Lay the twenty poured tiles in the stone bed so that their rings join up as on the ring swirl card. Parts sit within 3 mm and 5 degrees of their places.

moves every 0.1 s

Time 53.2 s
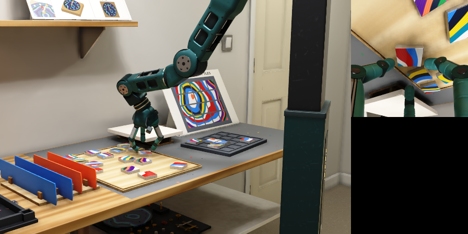C511 R474604667493594533406483528057t500464653i532518652m468518652e515524622

R500508500
R500505500
R500503500
hold
hold
hold
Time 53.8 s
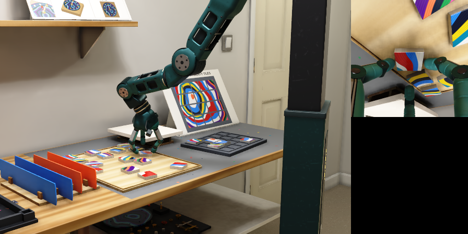C511 R474606667493594533406483528057t500464653i532518652m468518652e514523623

Rt500509500i492495500
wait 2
Rt500505499i496497500
Rt500505499i494496499
Rt500505499i491495499
Ri489494498
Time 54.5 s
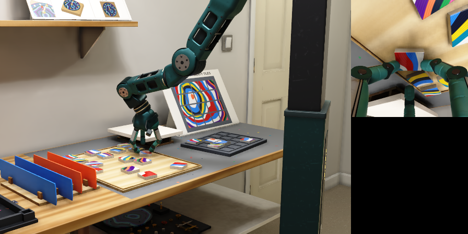C511 R474606667493594533406483528046t500472653i526515653m468518652e514523623

Ri487493497
Ri486492495
Rt500506497i486492493
hold
hold
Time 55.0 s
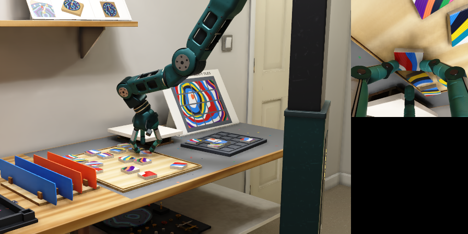C511 R474606667493594533406483528046t500471653i524514654m468518652e514523623

R501496500
R502490500500502501500
R505484502505511505500
R510482504509522508500
R516480506512531511500
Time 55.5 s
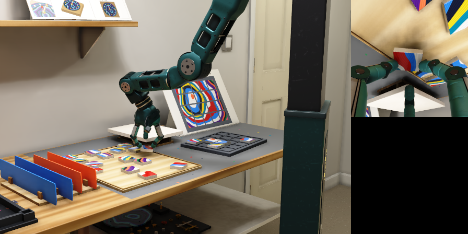C511 R476600668493591540412475541046t500469653i523513652m468518652e520527620

R519479509513536514500
R523480512512539515500
R526481514510540514500
R530484515508541513500
R532487515507541512500
